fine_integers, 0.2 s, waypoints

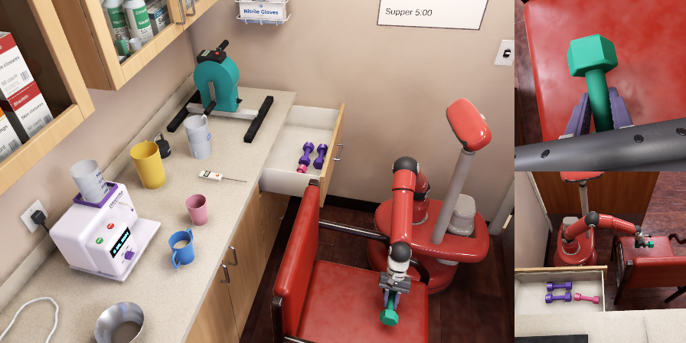R 140 643 549, 0 49 -87, 100 -1 -1, 26. Camera 292 1525 1969, 27 -70 -66, -95 -31 -7
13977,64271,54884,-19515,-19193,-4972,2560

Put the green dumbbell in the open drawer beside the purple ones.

15381,62103,61002,-20460,-18181,-5057,1
